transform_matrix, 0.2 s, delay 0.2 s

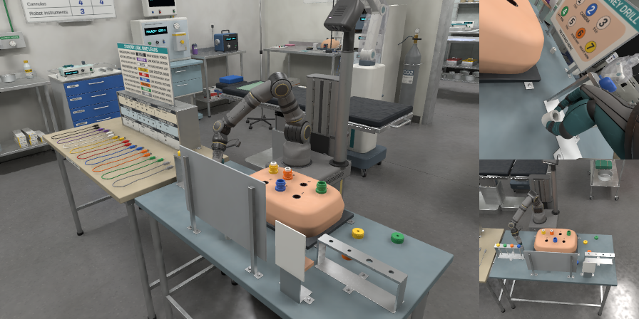R 443 -118 74, 0 -1 -100, 86 52 0, 9, tips 13 24 104, 14 54 105, 6 37 58. Base. Camera 1272 984 757, -60 -69 -40, -74 67 -4
matrix: -0.516 0.857 0.000 0.443 0.857 0.516 -0.005 -0.118 -0.005 -0.002 -1.000 0.074; gripper: 0.009; thumb: 0.013 0.024 0.104; index: 0.014 0.054 0.105; middle: 0.006 0.037 0.058
base: 0.000 0.000 0.000

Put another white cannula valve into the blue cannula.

matrix: -0.583 0.813 0.003 0.430 0.813 0.583 0.001 -0.031 -0.001 0.003 -1.000 0.147; gripper: 0.000; thumb: 0.014 0.033 0.102; index: 0.015 0.045 0.102; middle: 0.006 0.037 0.054
